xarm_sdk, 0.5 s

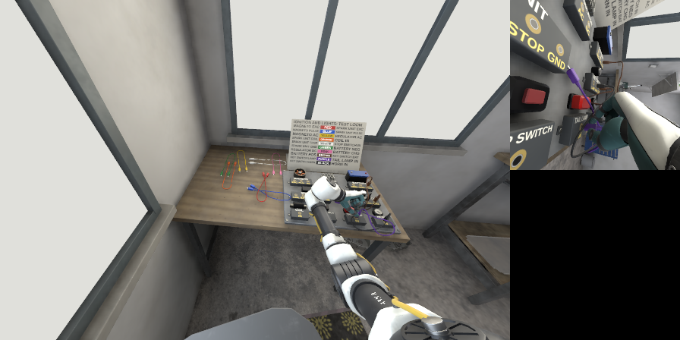R 395 -554 64, -61 -41 -68, 51 -86 5, 0, tips 14 39 123, 19 59 126, 7 45 62, -10 43 55, -22 42 51. Base. Camera 77 -12 666, 74 -20 -64, -25 -97 1
arm.set_servo_cartesian([394.7, -553.5, 63.8, 175.8, 47.0, 27.9])
arm.set_gripper_position(0)
arm.move_thumb(13.7, 38.5, 123.4)
arm.move_index(18.8, 58.7, 125.8)
arm.move_middle(6.7, 44.7, 62.4)
arm.move_ring(-9.8, 42.9, 55.4)
arm.move_little(-21.8, 41.7, 50.9)
base.move(0.0, 0.0, 0.0)

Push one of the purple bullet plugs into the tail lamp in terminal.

arm.set_servo_cartesian([393.5, -551.4, 59.9, 176.1, 47.0, 28.1])
arm.set_gripper_position(3)
arm.move_thumb(17.4, 60.4, 113.8)
arm.move_index(19.6, 34.5, 114.4)
arm.move_middle(6.7, 44.7, 62.5)
arm.move_ring(-9.9, 43.0, 55.2)
arm.move_little(-21.4, 41.7, 51.1)
base.move(0.1, 0.2, 0.0)
